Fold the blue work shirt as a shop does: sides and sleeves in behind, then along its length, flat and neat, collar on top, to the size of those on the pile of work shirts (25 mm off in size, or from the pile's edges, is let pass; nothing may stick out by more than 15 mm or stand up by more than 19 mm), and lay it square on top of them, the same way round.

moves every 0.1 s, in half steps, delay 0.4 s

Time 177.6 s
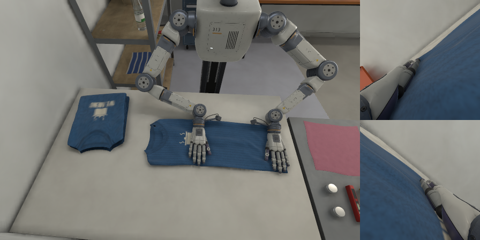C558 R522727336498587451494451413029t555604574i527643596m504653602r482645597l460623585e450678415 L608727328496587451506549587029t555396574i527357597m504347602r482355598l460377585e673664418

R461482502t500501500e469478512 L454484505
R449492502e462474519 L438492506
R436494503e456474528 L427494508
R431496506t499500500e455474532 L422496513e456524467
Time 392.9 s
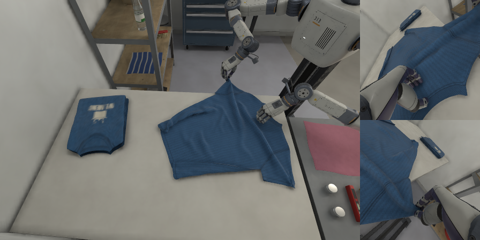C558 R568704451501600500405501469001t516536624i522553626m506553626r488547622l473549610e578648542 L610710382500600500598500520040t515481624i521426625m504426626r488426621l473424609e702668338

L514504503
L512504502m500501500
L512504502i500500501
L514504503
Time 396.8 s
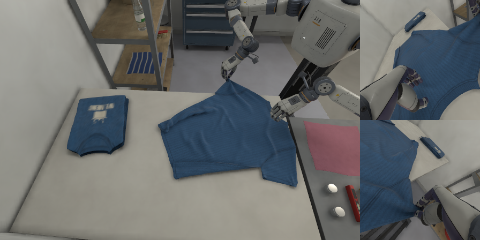C558 R568704451501600500405501469001t516536624i522553626m506553626r488547622l473549610e578648542 L621694374500600500598500521040t515481624i521426625m504425625r488426621l473424609e714656333

L496492399
L496496407500498500500
L498500410500496500500
L498504410
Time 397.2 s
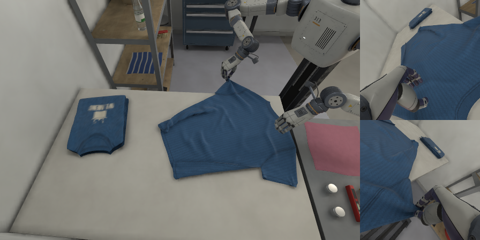C558 R568704451501600500405501469001t516536624i522553626m506553626r488547622l473549610e578648542 L620691355500600500598500522040t515481624i521426625m504425625r488426621l473424609e722649331

L501506406498496500500e500490498
L501510404
L500512408500496502500
L501514413500496502500
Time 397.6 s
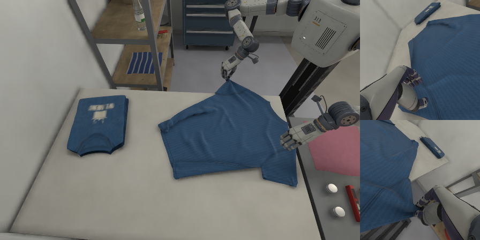C558 R568704451501600500405501469001t516536624i522553626m506553626r488547622l473549610e578648542 L619690334501600501597499524040t515481624i521426625m504425625r488426621l473424609e725645331

L501516425500496500500
L501518437
L500516449498496500500
L500516461
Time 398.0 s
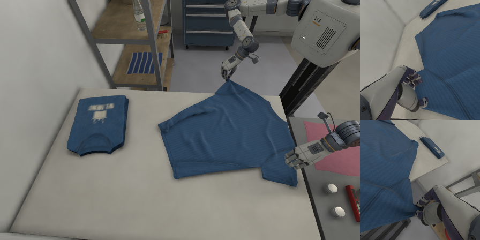C558 R568704451501600500405501469001t516536624i522553626m506553626r488547622l473549610e578648542 L619692314501600500596499527040t515481624i521426625m504425625r488426621l473424609e724645330

L501516474
L501516484500498500500
L500520492
L499526494
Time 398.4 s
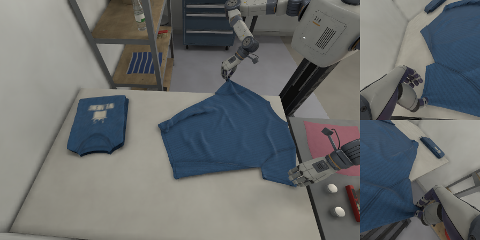C558 R568704451501600500405501469001t516536624i522553626m506553626r488547622l473549610e578648542 L619696299501600501596499529040t515481624i521426625m504425625r488426621l473424609e721647330

L500530498
L500534498
L500534498
L500534500
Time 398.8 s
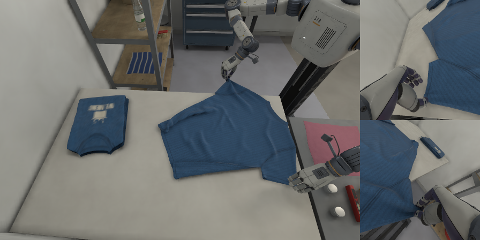C558 R568704451501600500405501469001t516536624i522553626m506553626r488547622l473549610e578648542 L619700295501600500595499530040t515481624i521426625m504425625r488426621l473424609e719649331

L500524500
hold
hold
hold
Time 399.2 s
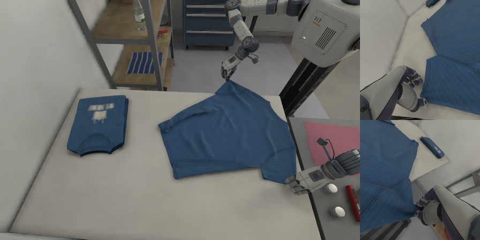C558 R568704451501600500405501469001t516536624i522553626m506553626r488547622l473549610e578648542 L620706295501600500595499530040t515481624i521426625m504425625r488426621l473424609e718651331

hold
L500500500
L500504500
L500506500
L500506500
L500506500
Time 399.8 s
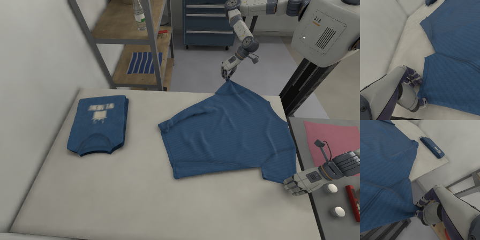C558 R568704451501600500405501469001t516536624i522553626m506553626r488547622l473549610e578648542 L620709295501600500595499530040t515481624i521426625m504425625r488426621l473424609e718652331

L500508500i500500501
L500508500
Li500499501
L502510500
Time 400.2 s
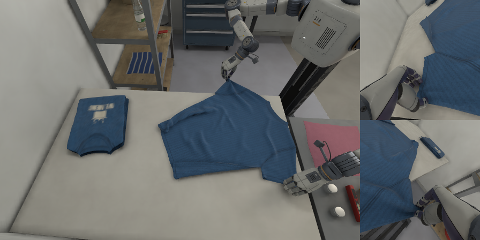C558 R568704451501600500405501469001t516536624i522553626m506553626r488547622l473549610e578648542 L619710295501600500595499530040t515481624i521426625m504425625r488426621l473424609e718652332

hold
Li500498500
hold
Li501497500
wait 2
Lt500495500i500503501m500505500r500504500l500504500
hold
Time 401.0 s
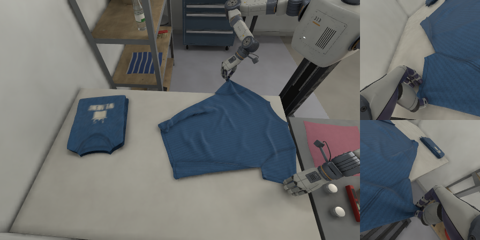C558 R568704451501600500405501469001t516536624i522553626m506553626r488547622l473549610e578648542 L619710294500600500595500530039t515481624i521427625m504425625r488426621l473424609e718652332

Lt500495500i500504500m500505500r500504500l500504500
Lt500496500i500506500m500505500r500504500l500504500
Lt500496500i500506500m500505500r500504500l500504500
Lt500496500i500506500m500505500r500504500l500505500
L502510500t500495500i500506500m500505500r500504500l500505500
Lt500495500i500506500m500505500r500504500l500505500
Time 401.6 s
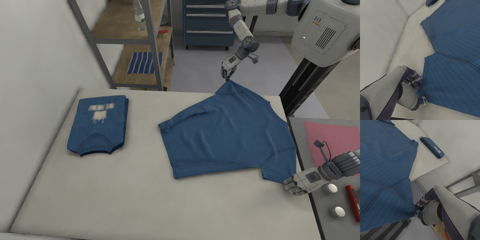C558 R568704452501600500405501469001t516536624i522553626m506553626r488547622l473549610e578648542 L619710294500600500595500530029t515475624i521430626m504432625r488431621l473429609e718652332

Lt500496500i500506500m500505500r500504500l500505500
Lt500495500i500506500m500505500r500504500l500506500
Lt499495500i500506500m500505500r500504500l500506500
Lt499495500i500506500m500505500r500504500l500506500
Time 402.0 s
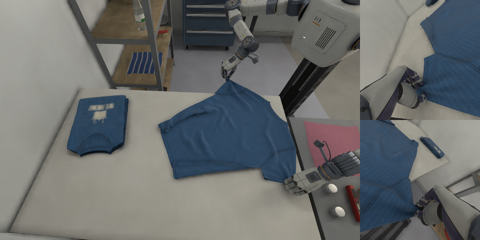C558 R568704451501600500405501469001t516536624i522553626m506553626r488547622l473549610e578648542 L619710295500600500595500530018t515470625i521436626m504438625r488435621l473434609e718652332

Lt500495500i500507500m500505500r500504500l500506500
Lt500494500i500507500m500505500r500504500l500506500
L504510501t500493499i500508498m500506499r500504500l500506500
Lt500492499i500504499m500506499r500505500
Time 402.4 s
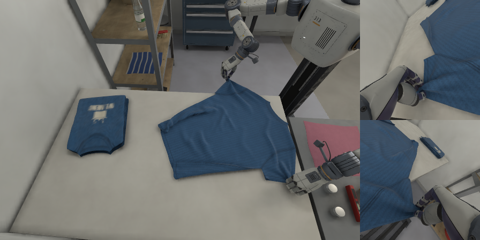C558 R568704452501600500405501469001t516536624i522553626m506553626r488547622l473549610e578648542 L619710295500600500595500530006t515465625i521443626m504444625r488441621l472442610e718652332

Lt501485495i499509497m500504498r500508500
Lt503469487i498517493m501508495
Lt505457477i497525488m501512493l500501500
Lt505456475i495525488m501513493
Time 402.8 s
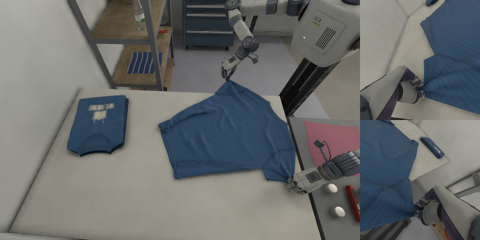C558 R568704451501600500405501469001t516536624i522553626m506553626r488547622l473549610e578648542 L619710295500600500595500530001t515464626i522447626m504448626r488446621l472449610e718652332

hold
Lt508458476
Li496525487
hold
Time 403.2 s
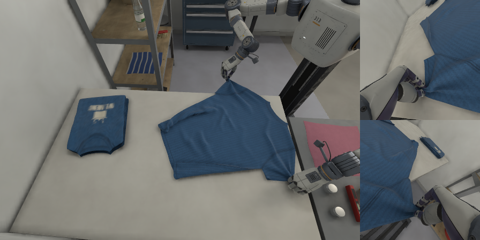C558 R568704451501600500405501469001t516536624i522553626m506553626r488547622l473549610e578648542 L619710295500600500595500530000t513460625i523449626m502449625r488453621l472451610e718652332

L500510498
hold
L502510500
hold
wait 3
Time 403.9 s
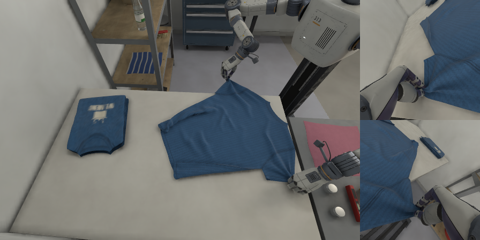C558 R568704452501600500405501469001t516536624i522553626m506553626r488547622l473549610e578648542 L619710295500600500595500530000t513459625i523449626m504449626r488453621l472451610e718652332

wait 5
L500496500500500500500
L500488502
L499480504
L499476506500498498500
L499470506
L497468505500500500500
L496466507
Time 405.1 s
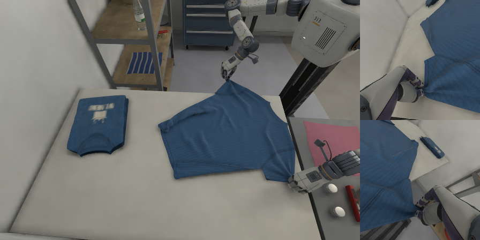C558 R568704451501600500405501469001t516536624i522553626m506553626r488547622l473549610e578648542 L619709295500600500595500530000t513459625i523448626m504449626r488453621l472451610e718652332

L496462509
L495456513
L494454517
L494452521
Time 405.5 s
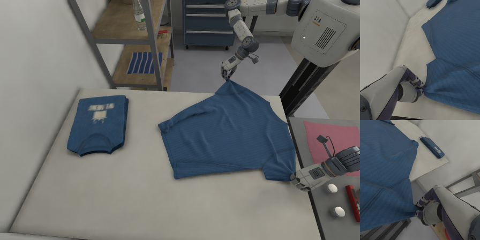C558 R568704451501600500405501469001t516536624i522553626m506553626r488547622l473549610e578648542 L619702296501600500595499531000t513459625i523448626m504449626r488453621l472451610e719650331

L491448525
L490446529
L489444533
L488442540
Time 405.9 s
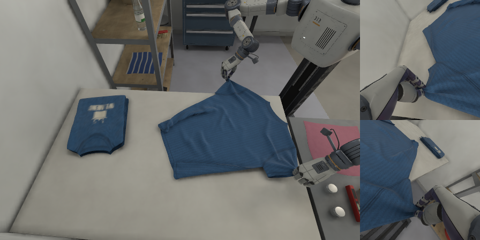C558 R568704451501600500405501469001t516536624i522553626m506553626r488547622l473549610e578648542 L618693299501600500595499531000t513459625i523448626m504449626r488453621l472451610e719647330

L484442550
L482444558
L479446565
L475454571
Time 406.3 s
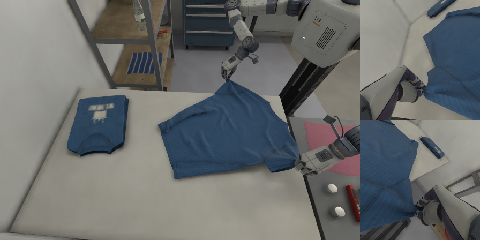C558 R568704451501600500405501469001t516536624i522553626m506553626r488547622l473549610e578648542 L616681306500600500595500531000t513459625i523448626m504449626r488453621l472451610e718645330

L474460576e466492497
L473468582
L473472584
L472480588
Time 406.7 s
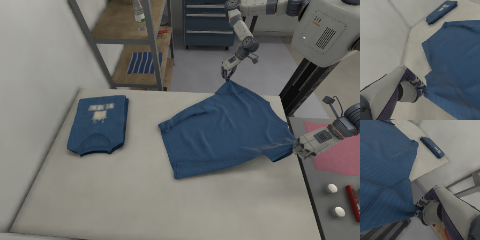C558 R568704451501600500405501469001t516536624i522553626m506553626r488547622l473549610e578648542 L611668321500600500595500531000t513459625i523448626m504449626r488453621l472451610e713643329

L472488588
L472502588
L470512588
L471522584
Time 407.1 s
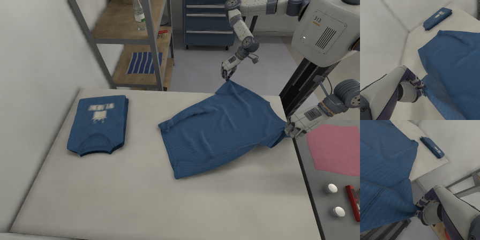C558 R568704451501600500405501469001t516536624i522553626m506553626r488547622l473549610e578648542 L605661339500600500595500531000t513459625i523448626m504449626r488453621l472451610e703643329

L473528582
L477530573e454516515
L480534567e460518516
L482538558e466522518
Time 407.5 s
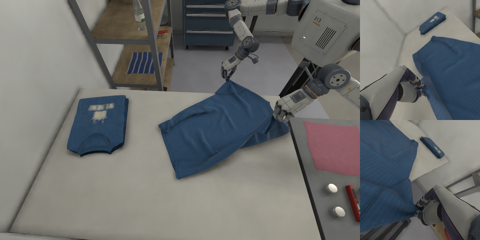C558 R568704451501600500405501469001t516536624i522553626m506553626r488547622l473549610e578648542 L599663356501600500595500531000t513459625i523448626m504449626r488453621l472451610e694645331

L483542554e470524518
L485544546
L488546540
L489544534
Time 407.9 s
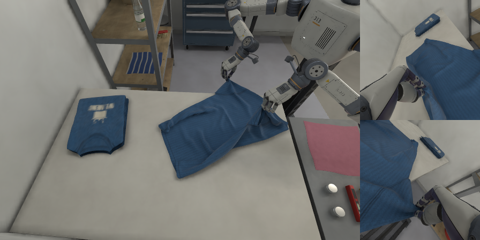C558 R568704451501600500405501469001t516536624i522553626m506553626r488547622l473549610e578648542 L594671373501600500595499531000t513459625i523448626m504449626r488453621l472451610e682651335

L490540529
L493536523
L494532519
L494532519
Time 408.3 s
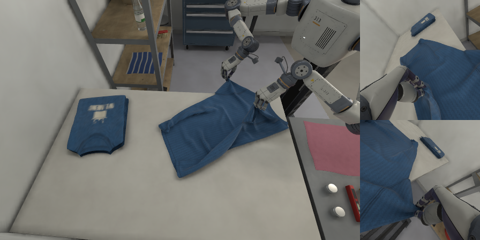C558 R568704451501600500405501469001t516536624i522553626m506553626r488547622l473549610e578648542 L591681382501600500595499531000t513459625i523448626m504449626r488453621l472451610e677656339

L495530515
L496528511
L498526512
L498524510
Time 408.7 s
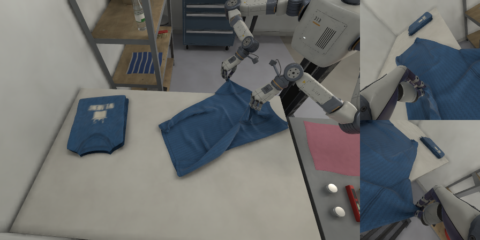C558 R568704451501600500405501469001t516536624i522553626m506553626r488547622l473549610e578648542 L589688387501600500595499531000t513459625i523448626m504449626r488453621l472451610e675660342

L498522508
L499514504
hold
L500500500
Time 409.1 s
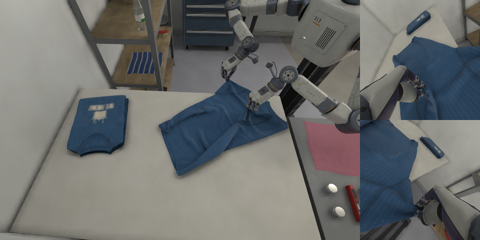C558 R568704451501600500405501469001t516536624i522553626m506553626r488547622l473549610e578648542 L589693389501600500595499531000t513459625i523448626m504449626r488453621l472451610e674663343

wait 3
L501490496
L502480492
L504474489e502480488
L505472487
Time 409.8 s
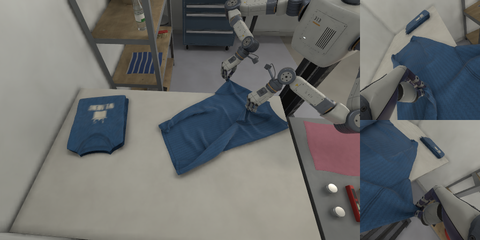C558 R568704451501600500405501469001t516536624i522553626m506553626r488547622l473549610e578648542 L588696389501600500595499531000t513459625i523448626m504449626r488453621l472451610e675664344

L505472487
L505470485
L506468481
L509466477
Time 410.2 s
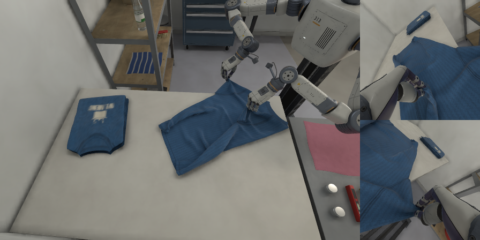C558 R568704451501600500405501469001t516536624i522553626m506553626r488547622l473549610e578648542 L589692388500600500595500531000t513459625i523448626m504449626r488453621l472451610e675662343

L509462475
L510462471
L511458464500500502500
L515456458
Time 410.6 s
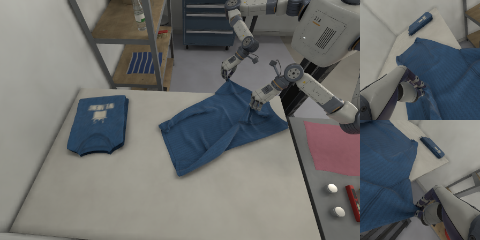C558 R568704451501600500405501469001t516536624i522553626m506553626r488547622l473549610e578648542 L590686385501600500595499531000t513459625i523448626m504449626r488453621l472451610e676659341

L518452451
L521454445
L523460439
L524466431
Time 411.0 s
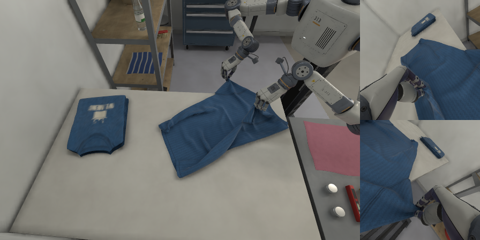C558 R568704451501600500405501469001t516536624i522553626m506553626r488547622l473549610e578648542 L593676377500600500595500531000t513459625i523448626m504449626r488453621l472451610e681653336

L526470422
L529476418e557474483
L530484414
L531492408
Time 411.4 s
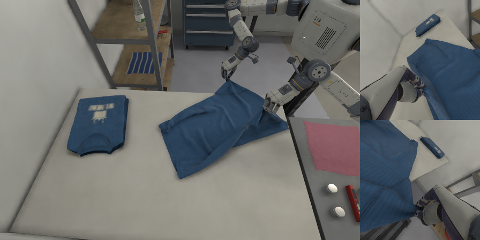C558 R568704451501600500405501469001t516536624i522553626m506553626r488547622l473549610e578648542 L597667365500600500595500531000t513459625i523448626m504449626r488453621l472451610e690648332

L529506408
L529514408
L531522408
L530528412
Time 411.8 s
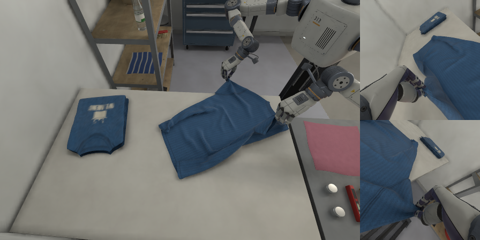C558 R568704451501600500405501469001t516536624i522553626m506553626r488547622l473549610e578648542 L603662349500600500595500531000t513459625i523448626m504449626r488453621l472451610e699644330

L527534420
L524540423
L523548429
L521552435
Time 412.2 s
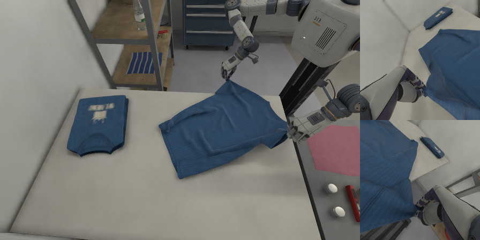C558 R568704451501600500405501469001t516536624i522553626m506553626r488547622l473549610e578648542 L609665329500600500595500531000t513459625i523448626m504449626r488453621l472451610e711643329

L519556445
L515554454
L512554460e508504502
L509554465
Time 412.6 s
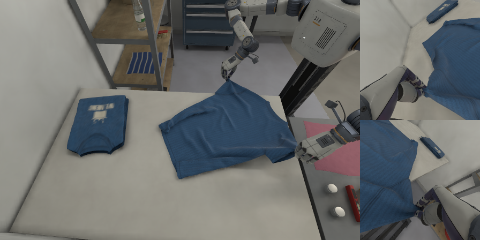C558 R568704451501600500405501469001t516536624i522553626m506553626r488547622l473549610e578648542 L615674312500600500595500531000t513459625i523448626m504449626r488453621l472451610e718643329

L508552471
L506550479
L506544483
L505540487
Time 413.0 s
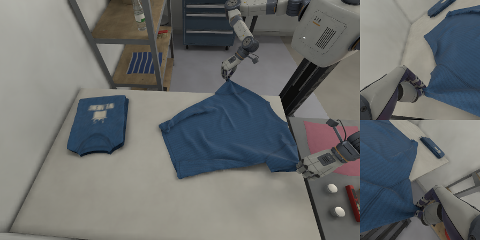C558 R568704451501600500405501469001t516536624i522553626m506553626r488547622l473549610e578648542 L618685302500600500595500531000t513459625i523448626m504449626r488453621l472451610e720645330

L502536490
L502534492
L501530494
L501528496
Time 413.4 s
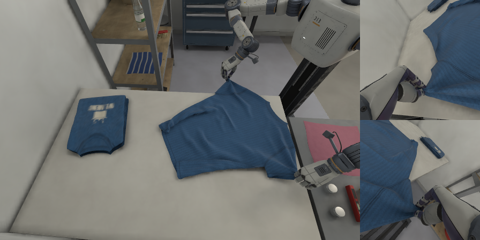C558 R568704451501600500405501469001t516536624i522553626m506553626r488547622l473549610e578648542 L620696296500600500595500531000t513459625i523448626m504449626r488453621l472451610e720647330

L501528496
L501524496
L500514498
hold
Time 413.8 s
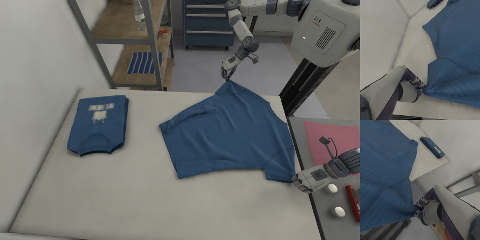C558 R568704451501600500405501469001t516536624i522553626m506553626r488547622l473549610e578648542 L620704294500600500595500531000t513459625i523448626m504449626r488453621l472451610e719650331

hold
hold
L500490502
L499480504
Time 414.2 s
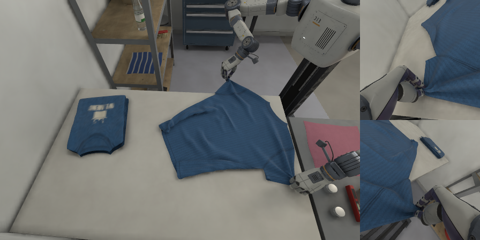C558 R568704451501600500405501469001t516536624i522553626m506553626r488547622l473549610e578648542 L620708294500600500595500531000t513459625i523448626m504449626r488453621l472451610e719652331

L499472506
L498470508
L498468508
L498466510
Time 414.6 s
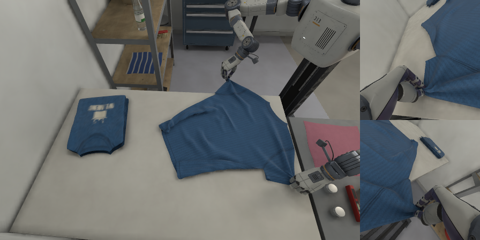C558 R568704451501600500405501469001t516536624i522553626m506553626r488547622l473549610e578648542 L620707294500600500595500531000t513459625i523448626m504449626r488453621l472451610e719651331

L499460514500500498500
L499456516
L498452520
L497446526
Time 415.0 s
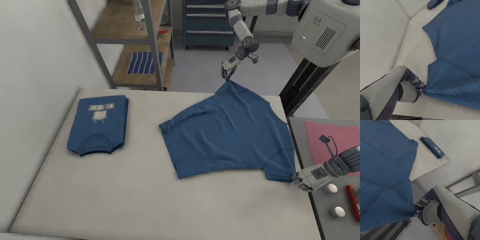C558 R568704451501600500405501469001t516536624i522553626m506553626r488547622l473549610e578648542 L620701296500600500595500531000t513459625i523448626m504449626r488453621l472451610e720649331

L496442532
L492440539
L491440545
L491442553e497480495
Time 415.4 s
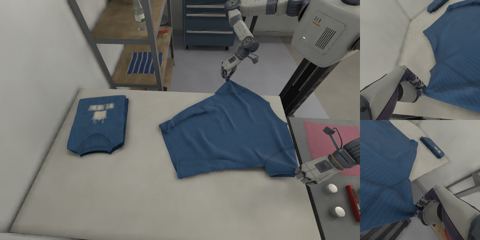C558 R568704451501600500405501469001t516536624i522553626m506553626r488547622l473549610e578648542 L619691300500600500595500531000t513459625i523448626m504449626r488453621l472451610e721646330

L487442563
L486444571
L482454578
L479462583
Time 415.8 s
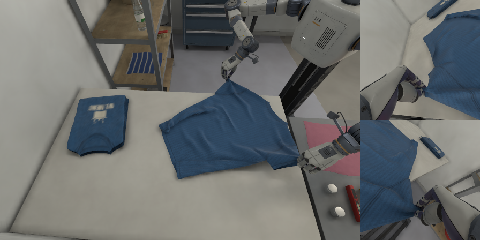C558 R568704451501600500405501469001t516536624i522553626m506553626r488547622l473549610e578648542 L618678309500600500595500531000t513459625i523448626m504449626r488453621l472451610e721643330

L478474587
L475482591
L473490591
L472496588
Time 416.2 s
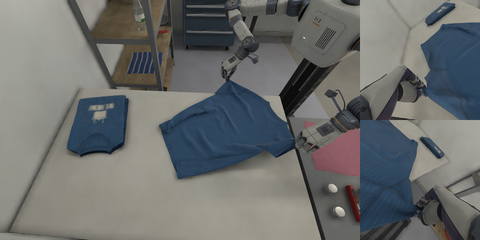C558 R568704451501600500405501469001t516536624i522553626m506553626r488547622l473549610e578648542 L614666327500600500595500531000t513459625i523448626m504449626r488453621l472451610e716641329

L473508582
L472520576
L474532570
L475538560
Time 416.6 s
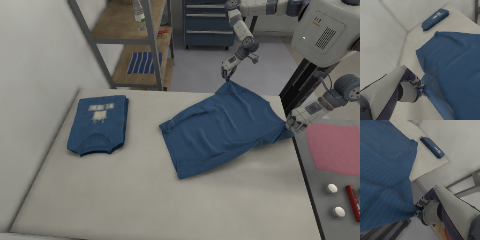C558 R568704451501600500405501469001t516536624i522553626m506553626r488547622l473549610e578648542 L608664346500600500595500531000t513459625i523448626m504449626r488453621l472451610e706644329

L477538551
L481536543
L484534538e478514510
L486534530
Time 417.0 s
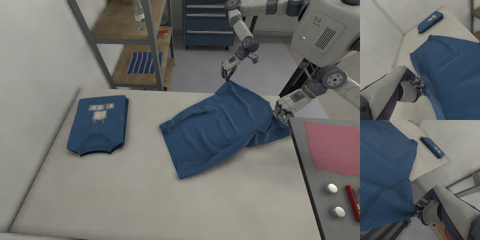C558 R568704451501600500405501469001t516536624i522553626m506553626r488547622l473549610e578648542 L603668360500600500595500531000t513459625i523448626m504449626r488453621l472451610e697647330

L487532524
L488532520
L491528516
L491526514
